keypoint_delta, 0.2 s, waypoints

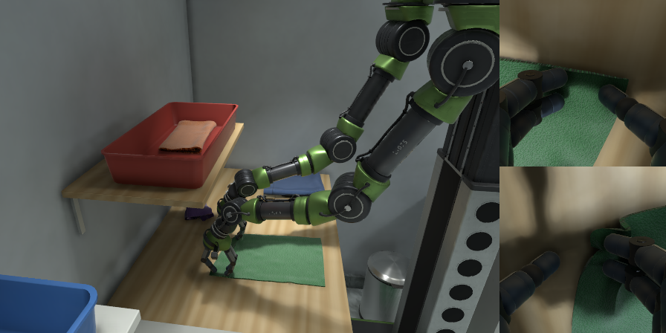R -69 784 1052, 6 100 -1, 98 -6 -18, 35, tips 0 -28 145, 12 26 146, -12 24 146. L -96 783 860, 6 100 -2, -99 7 11, 26, tips 0 22 144, 12 -21 146, -12 -22 146. Base. Camera 806, 0 43 90, 100 0 0

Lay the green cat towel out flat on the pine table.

R503497500487499502502501498t500498500i500506500m500505500 L502497499482501505511501501t500508501i500492500m500494500 B500500500
